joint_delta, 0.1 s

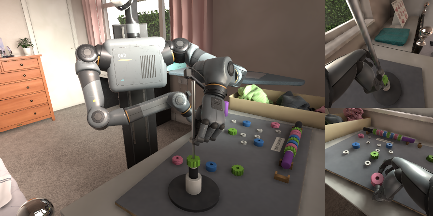R joints 33 4 -81 104 19 -63 68, 262 282 30, -38 28 -88, 73 67 -10, 19, tips 17 21 107, 26 70 109, 6 44 69, -13 40 61. L joints 47 51 -40 107 61 -67 54, 622 88 195, -15 -37 -92, -98 16 9, 9, tips 17 -28 108, 25 -61 109, 6 -45 63, -14 -43 56. Torso joints 608. Base. Camera 1114 -111 489, -92 20 -34, 23 97 -5

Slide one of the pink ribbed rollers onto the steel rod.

R516499510522512474507485t501506498i500493498m500500498r500500498 L465486477487461541494491t502493497i500507497m500500500r500500500 T501 B500500500
